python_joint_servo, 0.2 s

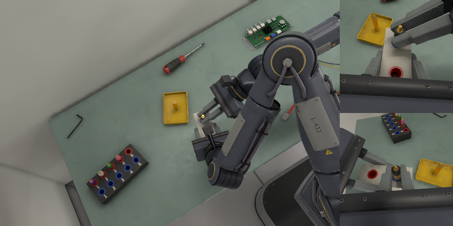R joints -10 84 53 77 109 -19 -7, 454 331 145, 8 84 -54, 100 -10 0, 15. L joints -15 62 -78 130 120 84 33, 428 340 105, 75 -21 -63, -27 -96 0, 50. Torso joints 540. Camera 157 481 966, 41 -8 -91, -50 -86 -15
right.servo_j([-0.181, 1.468, 0.927, 1.349, 1.898, -0.326, -0.119])
right.gripper.move(0.015)
left.servo_j([-0.264, 1.082, -1.368, 2.271, 2.097, 1.475, 0.583])
left.gripper.move(0.050)
torso.move(0.540)

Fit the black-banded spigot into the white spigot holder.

right.servo_j([-0.180, 1.474, 0.916, 1.351, 1.889, -0.312, -0.113])
right.gripper.move(0.000)
left.servo_j([-0.264, 1.081, -1.369, 2.272, 2.096, 1.477, 0.582])
left.gripper.move(0.040)
